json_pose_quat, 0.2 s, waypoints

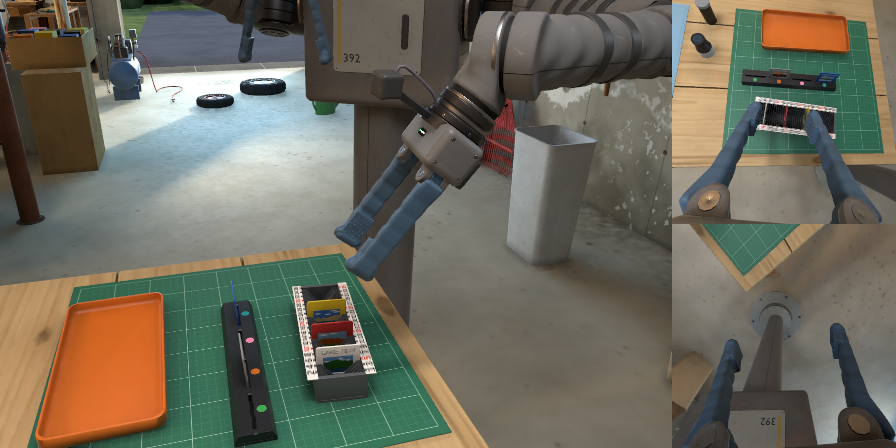R 327 -94 305, 0 0 -100, 14 -99 0, 124. L 681 149 158, 28 -53 -80, -88 -47 0, 63. Camera 1214 316 436, -86 -31 -41, -34 94 0
{"right": {"position": [0.327, -0.094, 0.305], "rotation": [0.001, -0.998, -0.069, 0.001], "gripper": 0.124}, "left": {"position": [0.681, 0.149, 0.158], "rotation": [0.164, 0.812, -0.489, 0.273], "gripper": 0.063}}

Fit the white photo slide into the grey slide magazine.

{"right": {"rotation": [0.001, -0.998, -0.069, 0.000]}, "left": {"position": [0.669, 0.150, 0.169], "rotation": [0.168, 0.812, -0.490, 0.270], "gripper": 0.080}}
